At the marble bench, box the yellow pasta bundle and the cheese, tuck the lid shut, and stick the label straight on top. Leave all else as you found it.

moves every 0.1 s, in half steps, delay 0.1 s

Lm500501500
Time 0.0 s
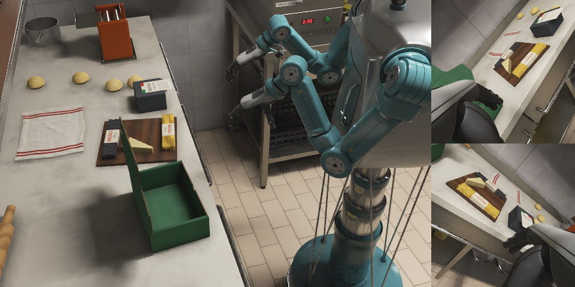C538 R521712605500600500400500506096t515488623i521606624m504606625e596712623 L522704527500600500600500494096t515512623i521394624m504394625e582711497

R497502503500496500500t500506501i500494501m500494500 L497498499501504502500t500494501i500506501m500506500
R491504510500490500500t500511501i500489501m500488500 L494496496500510506500t500489501i500511501m500512500e493502479
R480510519500478500500t500511501i500488501m500488500 L489492489499522513500t500489501i500512501m500512500e485504448
R467514531500466500500t500512500i500489500m500488500 L482486483499534520500t500487500i500512500m500512500e478502416
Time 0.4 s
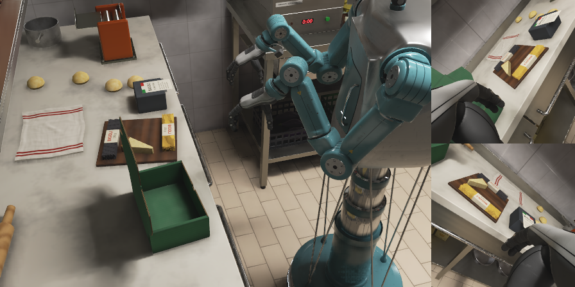C538 R519713607500600500400500499082t515498624i521595626m504596625e596711625 L521703526495600500599505486082t515502624i521405626m504405625e581711492

R457520542500454500500t500512500i500489500m500488500 L476482478500544526500t500488500i500511500m500512500e477494386
R452524550500448500500t500501500i500501500m500499500 L472482475501550528500t500496500i500499500m500502500e478484364
R449524554500444500500t500510500i500494500m500496500 L471482473501554530500t500490500i500505500m500504500e489478368
R449524554500442500500t500503500i500497500m500497500 L470480474501554530500t500498500i500503500m500503500e505478387
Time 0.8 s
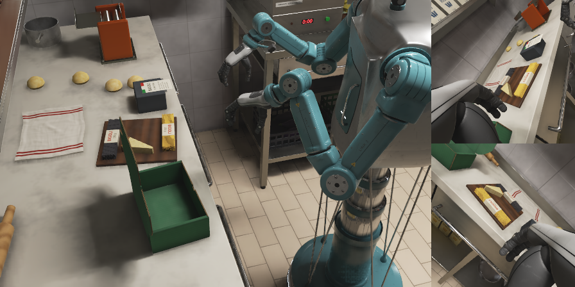C538 R509718617501600500407501463067t515507625i521588626m504588625e592705635 L514699521476597504585523453064t515492625i521412626m504413625e576709466

R450522551499446503500i500497500m500495500 L470480474501554530500t500497500i500503500m500505500e516478407
R454520547499452503500t500502500i500499500m500499500 L470482474501554530500t500498500i500501500m500501500e517474415
R465518536501462502500t501516498i500491499m500495499 L471482471501556530500t501484498i500509499m500504499e513470421
R477512523500474500500t500501500i500498500m500498500 L469482472500556532500t500499500i500502500m500501500
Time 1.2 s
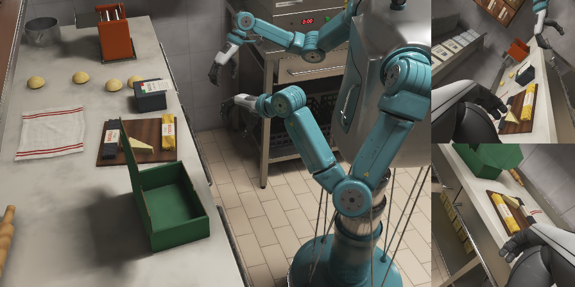C538 R500722626500600500425500434053t515515624i521582626m504583625e583697640 L508695516460590517554538425052t516485624i521418626m504417625e579703448

R489506511500486500500t500505500i500496500m500496500 L469482472500554532500t500496500i500504500m500503500
Rt499493500i500503500m500501500 L469482472501554530500t499508500i500497500m500500501
Rt500495500m500501500 L467480473501554530500e480468472
L466480471502554532500t500505500i500498500m500499500e472478494
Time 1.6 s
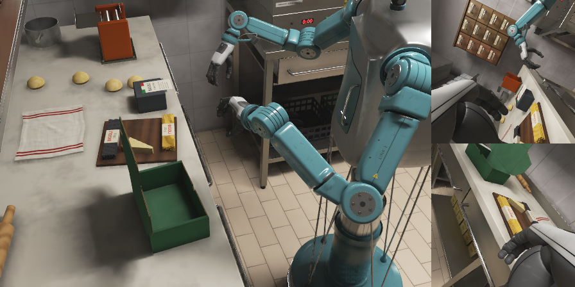C538 R499723628500600500429500429054t515513624i521582625m504582625e581695641 L500690510451579537507546412054t515487624i521418625m504419626e577695438

R498502501 L467480473500554532500
L465480473500554532500
R500500500 L466480475500556530500
L465482473500556530500
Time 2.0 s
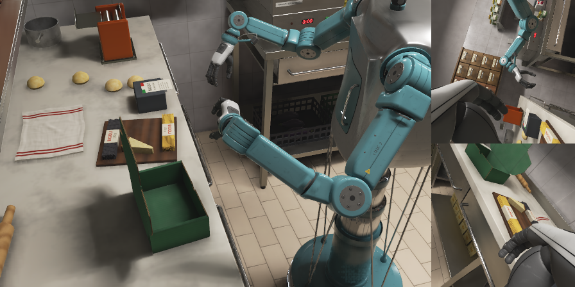C538 R498723628500600500429500429055t515512624i521582625m504582625e581695641 L493686505452569554468544416055t515488624i521418625m504418625e567690441

L466482475500552530500
L469484476501548528500
L475486480498538522500
L481490486500526515500
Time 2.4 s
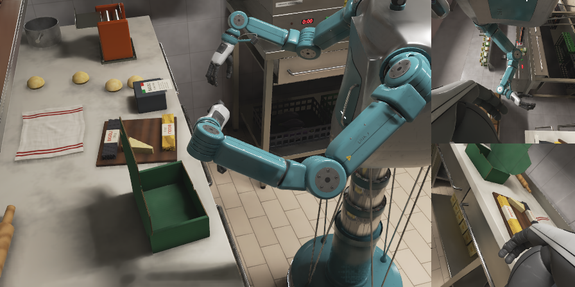C538 R498723628500600500429500429055t515512624i521582625m504582625e581695641 L487682501461560570434535433055t515488624i521418626m504418625e554680448

L491496493499514509500
hold
hold
hold
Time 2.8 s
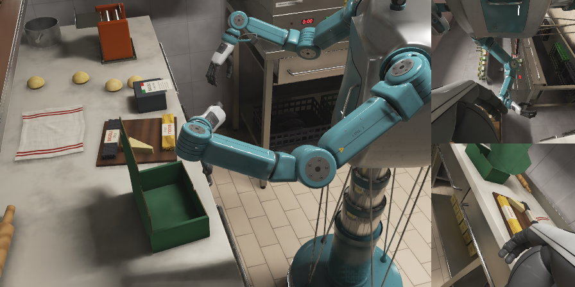C538 R498723628500600500429500429055t515512624i521582625m504582625e581695641 L486681500463558572429532438055t515488624i521418626m504418625e551677449

B504501505
B514503516
B527507532
B539510547
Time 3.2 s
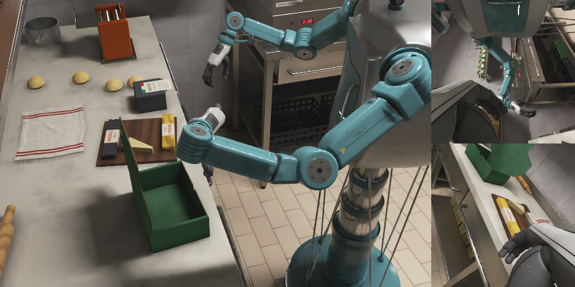C538 R489723621500600500433499426055t515512624i521582625m504582625e570695637 L483681493459558570432532434055t515488624i521418626m504418625e550677445

B549513559
L497502497 B555516567
B558517570
B557516569
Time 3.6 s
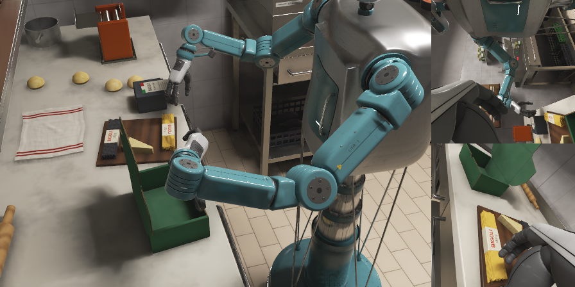C538 R453723587500600500448500414055t515512624i521582625m504582625e529695619 L471681461447559561446532422055t515488624i521418626m504418625e546677426

B552515563
B544512554
B534509542
B522506527
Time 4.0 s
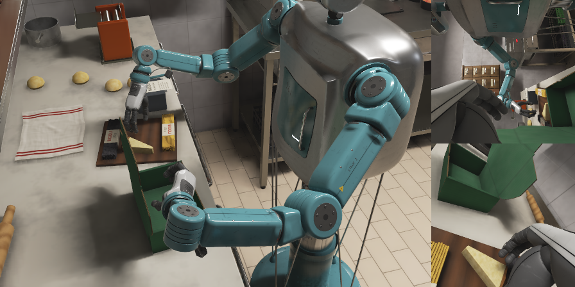C538 R427723553500600500464500407055t515512624i521582625m504582625e497695598 L466682431437558552460532414055t515488624i521418626m504418625e546677410

B509502511
hold
hold
hold
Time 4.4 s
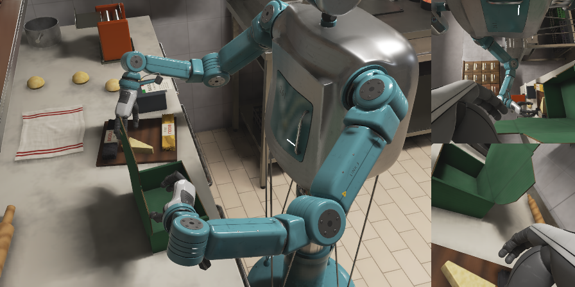C538 R425723549500600500465500406056t515512624i521582625m504582625e494695595 L467681428436558550461532414055t515488624i521418626m504418625e547677409

hold
hold
hold
hold
